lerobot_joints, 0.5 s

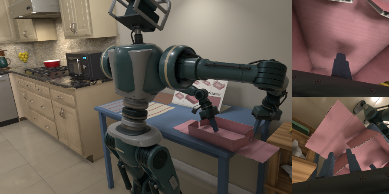R joints 81 87 -104 101 100 -63 -41, 359 -428 900, 1 26 -97, -77 62 15, 30. L joints 64 -4 -98 73 75 -50 -16, 374 -197 836, -5 -47 -88, 100 -8 -1, 0. Torso joints 453. Base. Camera -672 -778 1374, 65 70 -28, 72 -69 -7
{"right_j1.pos": 80.7, "right_j2.pos": 87.0, "right_j3.pos": -103.8, "right_j4.pos": 101.5, "right_j5.pos": 100.5, "right_j6.pos": -63.4, "right_j7.pos": -41.0, "right_grip.pos": 27, "left_j1.pos": 64.3, "left_j2.pos": -4.3, "left_j3.pos": -98.2, "left_j4.pos": 73.4, "left_j5.pos": 74.9, "left_j6.pos": -50.4, "left_j7.pos": -15.9, "left_grip.pos": 0, "t1.pos": 453.0, "forward.pos": 0.0, "left.pos": 0.0, "turn_left.pos": 0.0}

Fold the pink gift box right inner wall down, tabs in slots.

{"right_j1.pos": 75.8, "right_j2.pos": 84.6, "right_j3.pos": -105.3, "right_j4.pos": 88.2, "right_j5.pos": 111.0, "right_j6.pos": -61.3, "right_j7.pos": -36.1, "right_grip.pos": 27, "left_j1.pos": 61.2, "left_j2.pos": -6.6, "left_j3.pos": -99.0, "left_j4.pos": 67.8, "left_j5.pos": 74.3, "left_j6.pos": -48.3, "left_j7.pos": -19.0, "left_grip.pos": 0, "t1.pos": 453.0, "forward.pos": -0.1, "left.pos": 0.0, "turn_left.pos": 0.0}
